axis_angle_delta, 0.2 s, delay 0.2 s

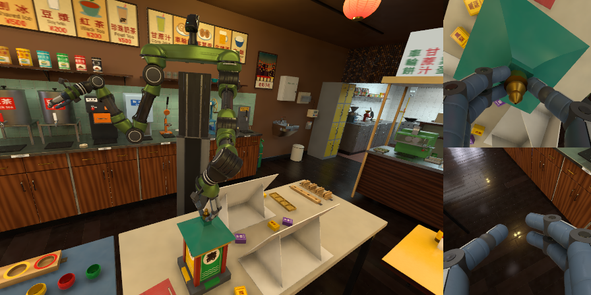R 268 -682 571, 9 -82 -56, -99 -10 0, 20, tips 0 -19 146, 12 18 146, -12 18 146. L 693 152 279, 1 0 -100, -56 -83 -1, 18, tips 0 18 145, 12 -16 146, -12 -17 146. Base. Camera 1255 174 722, -95 3 -31, 1 100 7

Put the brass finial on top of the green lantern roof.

right position: 0.0 0.0 0.0; rotation: -0.99 -0.06 -0.15 0.1; gripper: 1.9; thumb: 0.0 0.0 0.0; index: 0.0 0.0 0.0; middle: 0.0 0.0 0.0
left position: 0.0 0.0 -0.1; rotation: -0.05 0.14 -0.99 1.0; gripper: 2.6; thumb: 0.0 0.5 0.0; index: 0.0 -0.5 0.0; middle: 0.0 -0.5 0.0
base: 0.0 0.0 0.0
